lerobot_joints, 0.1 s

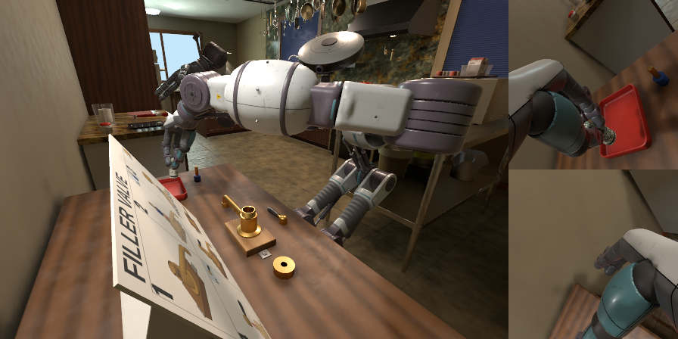R joints 105 52 -29 123 58 -95 139, 751 -230 333, 62 69 -36, 54 -72 -44, 119, tips 21 -14 152, 30 130 154, 6 130 155. L joints 141 47 -95 100 106 -48 -30, 813 83 136, 30 -4 -95, -24 96 -12, 0, tips 22 -49 153, 33 -69 155, 9 -68 154. Torso joints 272. Camera 886 757 375, -41 -82 -39, -89 45 -1
{"right_j1.pos": 105.3, "right_j2.pos": 52.5, "right_j3.pos": -28.9, "right_j4.pos": 123.1, "right_j5.pos": 57.8, "right_j6.pos": -95.3, "right_j7.pos": 139.0, "right_grip.pos": 100, "right_thumb_x.pos": 21.3, "right_thumb_y.pos": -13.6, "right_thumb_z.pos": 151.9, "right_index_x.pos": 29.9, "right_index_y.pos": 129.6, "right_index_z.pos": 153.6, "right_middle_x.pos": 5.7, "right_middle_y.pos": 130.3, "right_middle_z.pos": 154.5, "left_j1.pos": 140.7, "left_j2.pos": 47.1, "left_j3.pos": -94.8, "left_j4.pos": 99.7, "left_j5.pos": 105.7, "left_j6.pos": -47.6, "left_j7.pos": -29.8, "left_grip.pos": 0, "left_thumb_x.pos": 21.7, "left_thumb_y.pos": -48.7, "left_thumb_z.pos": 153.0, "left_index_x.pos": 33.5, "left_index_y.pos": -68.9, "left_index_z.pos": 154.6, "left_middle_x.pos": 8.6, "left_middle_y.pos": -68.0, "left_middle_z.pos": 154.0, "t1.pos": 272.1}

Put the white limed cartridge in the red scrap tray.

{"right_j1.pos": 105.3, "right_j2.pos": 52.5, "right_j3.pos": -28.9, "right_j4.pos": 123.1, "right_j5.pos": 57.9, "right_j6.pos": -95.3, "right_j7.pos": 139.0, "right_grip.pos": 100, "right_thumb_x.pos": 21.2, "right_thumb_y.pos": -13.5, "right_thumb_z.pos": 151.9, "right_index_x.pos": 30.0, "right_index_y.pos": 129.5, "right_index_z.pos": 153.6, "right_middle_x.pos": 5.7, "right_middle_y.pos": 130.2, "right_middle_z.pos": 154.5, "left_j1.pos": 138.0, "left_j2.pos": 40.5, "left_j3.pos": -93.0, "left_j4.pos": 93.1, "left_j5.pos": 109.0, "left_j6.pos": -48.8, "left_j7.pos": -35.3, "left_grip.pos": 0, "left_thumb_x.pos": 22.7, "left_thumb_y.pos": -58.0, "left_thumb_z.pos": 150.0, "left_index_x.pos": 32.4, "left_index_y.pos": -63.5, "left_index_z.pos": 152.6, "left_middle_x.pos": 8.5, "left_middle_y.pos": -64.0, "left_middle_z.pos": 151.9, "t1.pos": 271.8}
